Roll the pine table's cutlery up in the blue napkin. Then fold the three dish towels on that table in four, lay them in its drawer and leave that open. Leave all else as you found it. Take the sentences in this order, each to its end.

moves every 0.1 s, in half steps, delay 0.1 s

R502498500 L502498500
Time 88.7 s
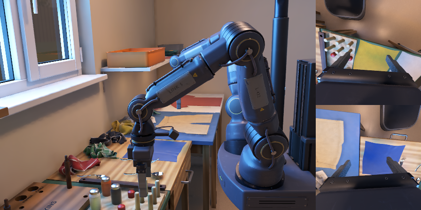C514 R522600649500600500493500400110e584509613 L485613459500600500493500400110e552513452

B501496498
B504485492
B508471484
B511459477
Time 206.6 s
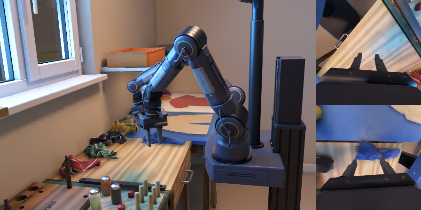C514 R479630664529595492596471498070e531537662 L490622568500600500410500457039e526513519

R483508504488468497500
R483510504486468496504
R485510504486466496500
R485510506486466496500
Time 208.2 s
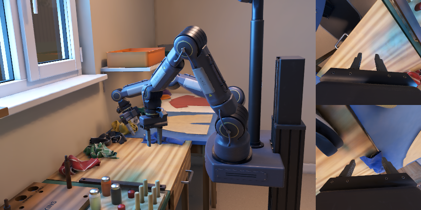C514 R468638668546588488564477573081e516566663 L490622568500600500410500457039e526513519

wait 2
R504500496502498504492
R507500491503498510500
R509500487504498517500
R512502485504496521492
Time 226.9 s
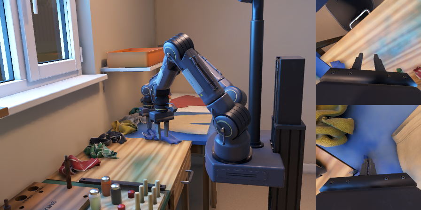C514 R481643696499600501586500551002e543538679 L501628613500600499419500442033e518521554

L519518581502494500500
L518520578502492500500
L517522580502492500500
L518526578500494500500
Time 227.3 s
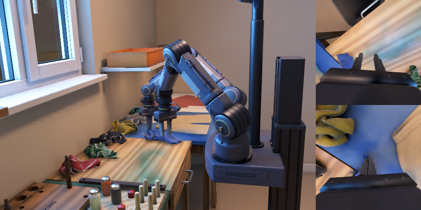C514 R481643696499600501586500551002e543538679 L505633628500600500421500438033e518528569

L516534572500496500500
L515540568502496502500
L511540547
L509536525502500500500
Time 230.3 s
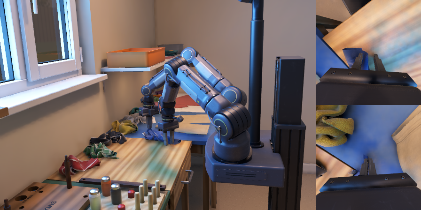C514 R481643696499600501586500551002e543538679 L508651646500600500423500436033e518543586

L500502498
hold
hold
hold
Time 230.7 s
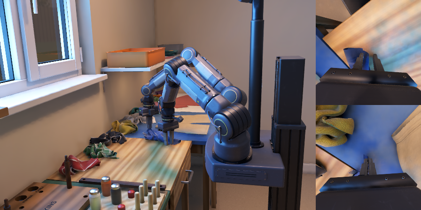C514 R481643696499600501586500551002e543538679 L508651646500600501423501436025e518543586

L500500496498498502493
hold
L502502498500500500494
hold
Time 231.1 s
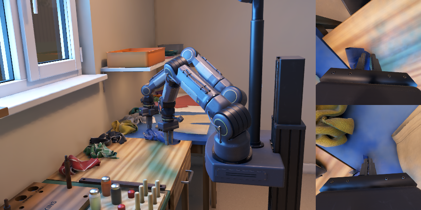C514 R481643696499600501586500551002e543538679 L508651646500600500423500436013e518543586

L500502498500500500497
hold
L500500496500500500491
hold
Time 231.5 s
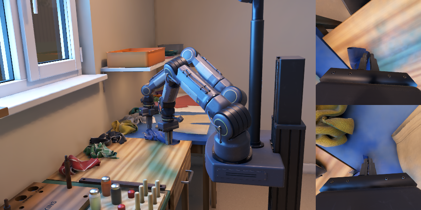C514 R481643696499600501586500551002e543538679 L508651646500600500423500436003e518543586

hold
L502502498
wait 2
L502494498
L502490498
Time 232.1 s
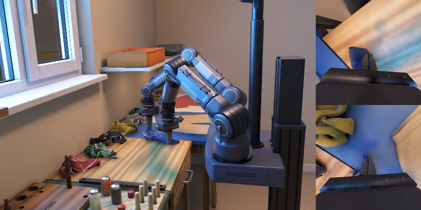C514 R481643696499600501586500551002e543538679 L508651646500600500423500436002e518543586

L502482500
L504476502
L504472504
L503472506
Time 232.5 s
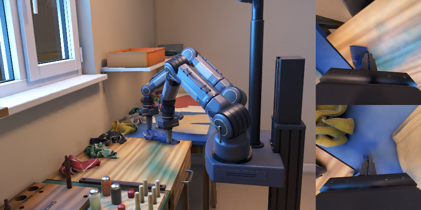C514 R481643696499600501586500551002e543538679 L508647647500600500423500436002e519541585

L505474509
L505476509
L505482507
L504486504
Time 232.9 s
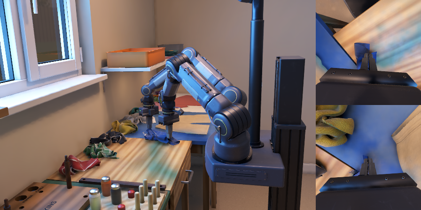C514 R481643696499600501586500551002e543538679 L509642649500600500423500436002e520539585

hold
hold
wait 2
R499492494 L504496498
R497486492 L508492501500498502500
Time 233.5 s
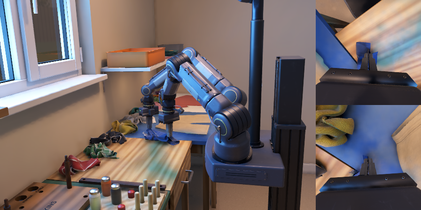C514 R480643696500600501586500551002e543538679 L509641649500600500423500436002e521539585

R493480487498498500500 L512488501500494502500
R490476485 L514486500500494500500
R488474483500498500500 L514484500500494500500
R490474483500496500500 L514484500500494500500
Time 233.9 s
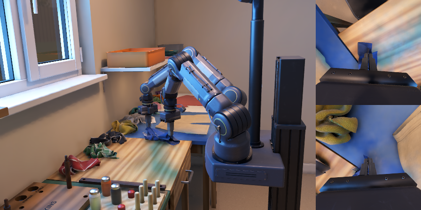C514 R479639694500600500585500552002e543537677 L511639650499600500426500433002e523537585

R490474483 L514484498500492500500
R490474483500498500500 L512484497500492500500
R490476483500498500500 L510482497500494500500
R490478483500498498500 L508484497500494500500
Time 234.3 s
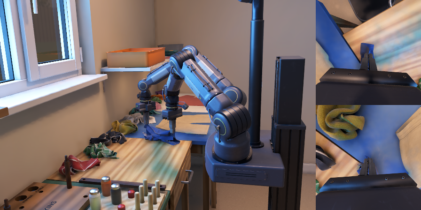C514 R476634690500600500584500554002e542535675 L514635650499600500429499429002e525535584

R490476481500498500500 L508484497500494500500
R490476479500498500500 L506482497500494500500
R484470478 L505480494500494500500
R477460473502496504500 L505480490502494500500
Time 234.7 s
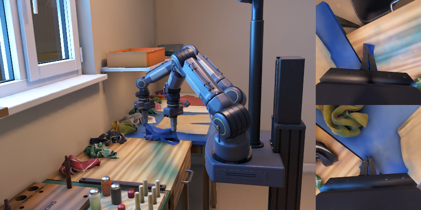C514 R476632688502600499584499554002e542535674 L516632650499600499432499426002e526533583

R499496494502500500500 L499500494500500500500 B500500500
L498506496500504500500
R498496496
hold
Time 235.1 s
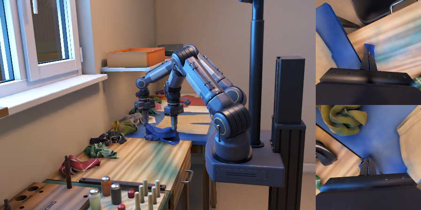C514 R476631687503600499584498554002e542535674 L515631649499600500432499426002e526533583

hold
hold
hold
hold
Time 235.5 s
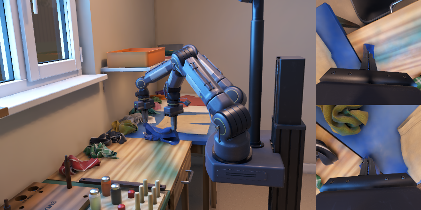C514 R476631687503600499584498555002e542535674 L515632650499600499432499426002e526533583

hold
hold
R501504494500500502500 L503502494500498500500
R499510490 L501506490
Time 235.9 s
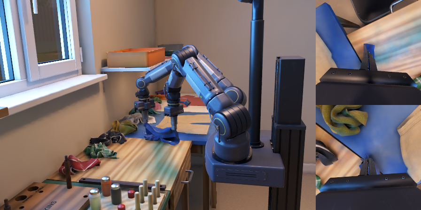C514 R476632687502600499584499554002e542535674 L516632650500600499433499426002e526533583

R496518481500498502500 L502510484502496500500
R495522475502498504500 L502512480
R493520471 L500510478500496498500
R491514471 L501508476500494498500
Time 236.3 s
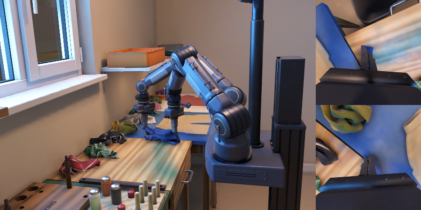C514 R474636683500600500583500555002e540536673 L516635646500600500434500424002e526532582

R489510469500498502500 L499506474500494500500
R488504466 L499504472
R486500466500498500500 L501502474500496500500
R486500466 L501500474500496500500
